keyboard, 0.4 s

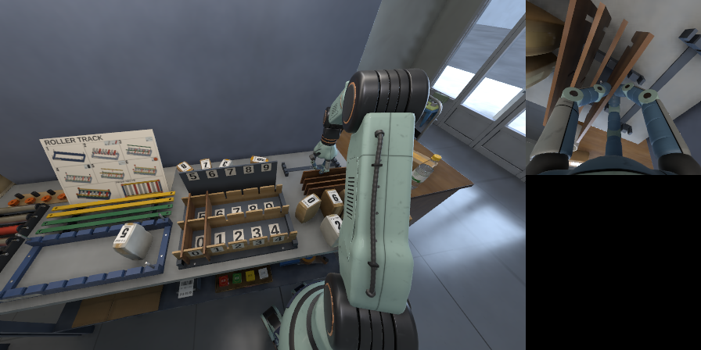R 263 578 562, 1 100 -8, -16 8 98, 1, tips 0 -12 146, 6 4 145, -4 4 146. Base. Head -30 47. Camera 1528, 0 74 68, 100 0 0

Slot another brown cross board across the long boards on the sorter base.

> a7 r72 s17 q4 z24
